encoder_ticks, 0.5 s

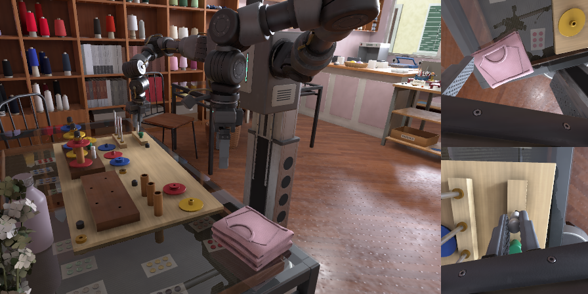R joints 99 85 -126 125 -74 -25 31, 294 -547 88, 3 -21 -98, -99 -14 0, 15. L joints 126 48 -125 127 -70 15 -48, 426 330 264, 0 0 -100, -55 -84 0, 110. Torso joints 758. Base. Camera 855 878 548, -57 -74 -36, -80 60 4
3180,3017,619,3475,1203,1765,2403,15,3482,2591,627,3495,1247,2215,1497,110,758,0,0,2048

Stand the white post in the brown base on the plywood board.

3214,2884,673,3550,1123,1829,2507,0,3483,2592,627,3495,1246,2216,1497,110,757,0,0,2048
